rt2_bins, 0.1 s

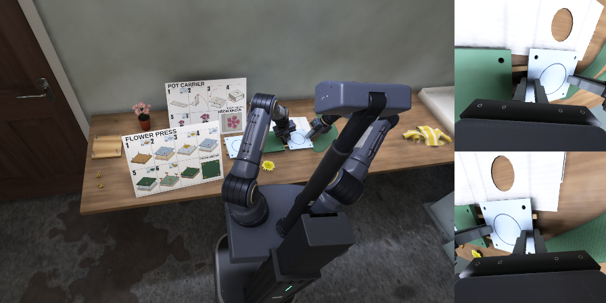R 539 -287 26, -5 41 -91, 9 -91 -41, 15. L 527 -156 26, 4 -42 -91, 10 -90 42, 16. Base. Camera -418 367 1172, 60 -12 -79, -9 -99 9

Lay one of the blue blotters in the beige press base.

0 128 128 130 128 128 128 225 128 128 130 128 128 128 223 128 128 128
